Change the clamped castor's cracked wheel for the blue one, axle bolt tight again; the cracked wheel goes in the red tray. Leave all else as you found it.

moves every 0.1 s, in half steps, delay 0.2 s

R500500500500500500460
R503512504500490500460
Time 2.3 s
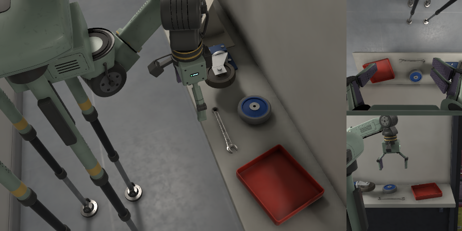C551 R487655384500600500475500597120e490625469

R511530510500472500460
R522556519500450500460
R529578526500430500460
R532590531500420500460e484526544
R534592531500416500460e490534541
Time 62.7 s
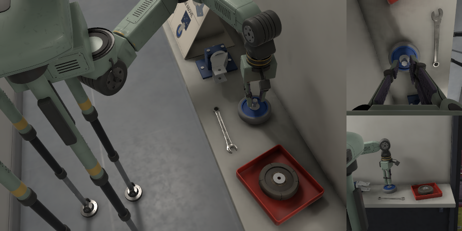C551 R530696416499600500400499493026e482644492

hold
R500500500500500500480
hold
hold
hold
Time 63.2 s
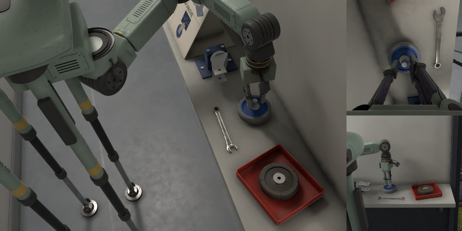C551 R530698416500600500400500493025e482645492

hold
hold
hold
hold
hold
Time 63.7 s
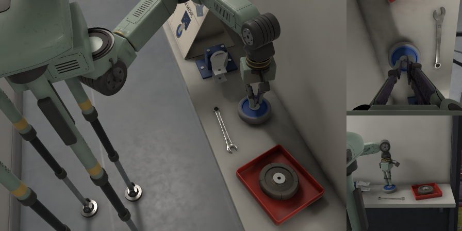C551 R530698416500600500400500493012e482645492

hold
R500482500
R500464500
R500444500
R501442492
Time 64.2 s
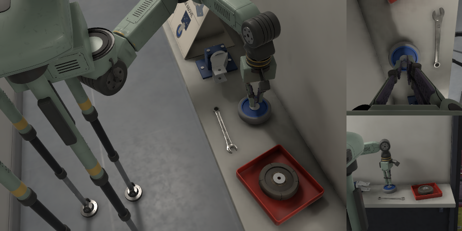C551 R530695416500600500400500493012e482644492

R505456448500504500500
R511478401500508500500
R513490373500510500500
R513492371500510500500
R513492373498510500500
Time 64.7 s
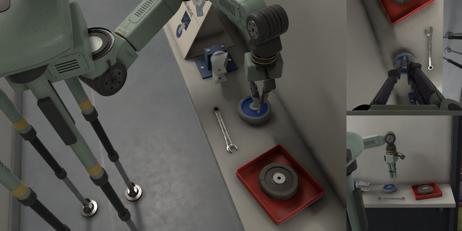C551 R531685403500600500400500497012e487638484

R513492377498508498500
R513492375498508498500
R513492377500510498500
R512494395498508498500
R509496420498506498500
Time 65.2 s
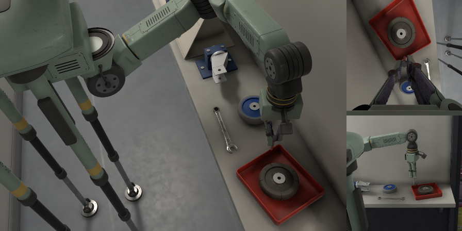C551 R534683373500600500400500504012e501635456

R506498458
hold
R502500500
hold
hold
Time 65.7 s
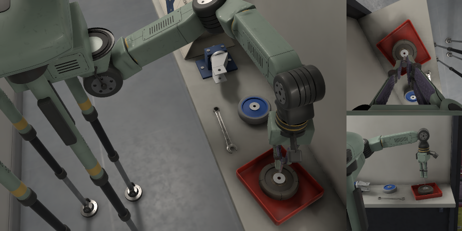C551 R536682356500600500400501509012e505635440

R500504498
R500508498
R501512496
R501512496
R501510496
R500510498
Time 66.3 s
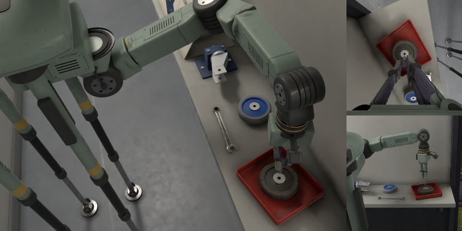C551 R536683356500600500400500509012e505636440

R500510498
R500510498
R500510498
R500512500
R500512500
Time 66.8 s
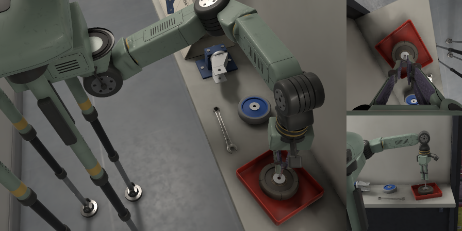C551 R536686355500600500400500509012e506637439

R500512500
R500512500
R500510500
R500510500
R500510500
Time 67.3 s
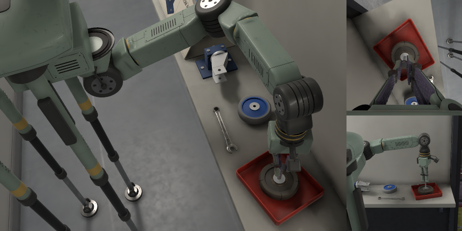C551 R536689355500600500400500509012e506638440

R500512500
R500510500
R500510500
R500512500
R500512500
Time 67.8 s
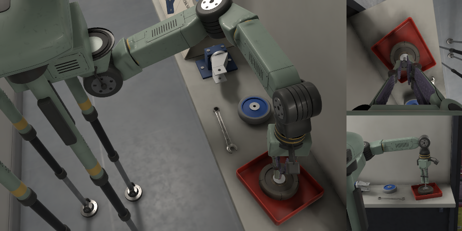C551 R536692355500600500400500509012e507639440

R502512500
R502512500
R500512500
R500510500
R500510500
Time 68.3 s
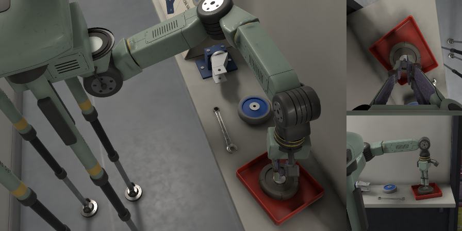C551 R536695355500600500400500509012e507641440

hold
R500500500
hold
hold
hold
hold
